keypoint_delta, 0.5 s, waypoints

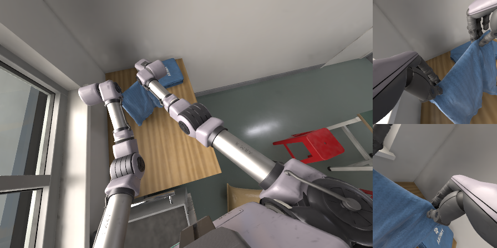R -257 588 539, -21 94 27, -69 -33 64, 5, tips 16 30 124, 21 50 125, 5 50 127, -11 49 122, -28 49 109. L -371 590 409, 12 98 15, 44 8 -89, 4, tips 15 -30 124, 21 -49 125, 5 -49 127, -11 -49 123, -28 -49 109. Base. Camera 936, 0 93 36, 100 0 0

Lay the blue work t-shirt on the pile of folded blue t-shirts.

R501499502497498503503502497t504540481i498477489m500487492r500498500l500501500 L501499501497500505501501497t505461482i498521489m500513492r500502499l500500500 B571374625
